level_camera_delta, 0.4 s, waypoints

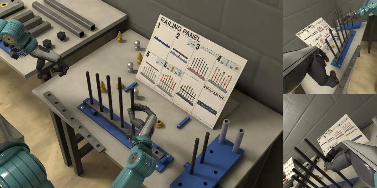R -29 933 813, -57 10 82, 82 0 57, 6, tips 15 35 124, 23 56 125, 8 56 126. L -333 946 982, 6 97 -25, -98 0 -21, 23, tips 17 -20 107, 16 -74 108, 6 -43 74. Base. Camera 1117, 0 73 69, 100 0 0

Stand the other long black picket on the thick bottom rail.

R500510500500500500494t502523491i498491496m498487494 L500500500500500500499t500501500i500500501m500500500 B500500500
